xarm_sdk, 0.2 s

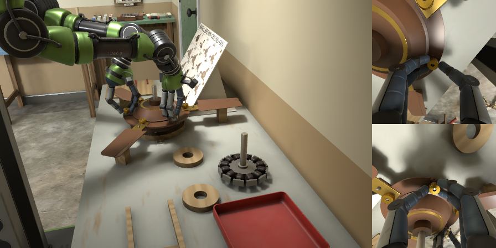R 476 -62 86, -5 -5 -100, -66 -75 6, 16, tips 0 -18 145, 12 15 146, -12 15 147. L 328 33 88, 5 1 -100, -97 -26 -5, 16, tips 0 17 145, 12 -16 146, -12 -16 146. Base. Camera 312 -995 526, 19 87 -45, 97 -23 -4
right.set_servo_cartesian([475.6, -62.2, 86.1, 176.3, 0.3, -41.1])
right.set_gripper_position(108)
right.move_thumb(0.0, -18.0, 144.8)
right.move_index(11.5, 14.9, 146.3)
right.move_middle(-11.5, 15.1, 146.5)
left.set_servo_cartesian([328.2, 33.0, 88.2, -177.1, -0.2, -75.1])
left.set_gripper_position(110)
left.move_thumb(0.0, 16.9, 144.8)
left.move_index(11.5, -16.4, 146.5)
left.move_middle(-11.5, -16.5, 146.3)
base.move(0.0, 0.0, 0.0)

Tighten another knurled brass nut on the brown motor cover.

right.set_servo_cartesian([475.0, -61.4, 91.4, 176.7, 0.1, -9.6])
right.set_gripper_position(137)
right.move_thumb(0.0, -20.1, 144.7)
right.move_index(11.5, 17.3, 146.2)
right.move_middle(-11.5, 17.5, 146.5)
left.set_servo_cartesian([336.0, 38.9, 112.7, -177.2, -0.2, -71.1])
left.set_gripper_position(150)
left.move_thumb(0.0, 20.9, 144.8)
left.move_index(11.5, -19.4, 146.5)
left.move_middle(-11.5, -19.5, 146.2)
base.move(-0.1, 0.0, 0.0)
